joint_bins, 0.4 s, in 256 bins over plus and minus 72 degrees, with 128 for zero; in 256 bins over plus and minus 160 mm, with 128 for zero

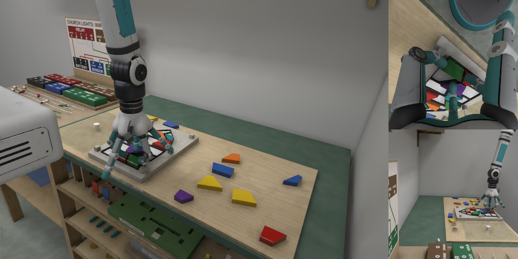R joints -5 34 133 -1 12 -72, 415 33 51, 0 -1 -100, 20 98 0, 49, tips 0 -32 134, 105 -34 136, 19 27 134, -19 26 134, -103 -33 138. Torso joints 812. Base. Camera 20 -423 438, 75 49 -44, 57 -82 5

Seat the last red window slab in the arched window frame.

128 126 128 128 129 128 83 128 128 127 131 127 124 128 128 128 128 128 128 127 128 127 128 128 128 128
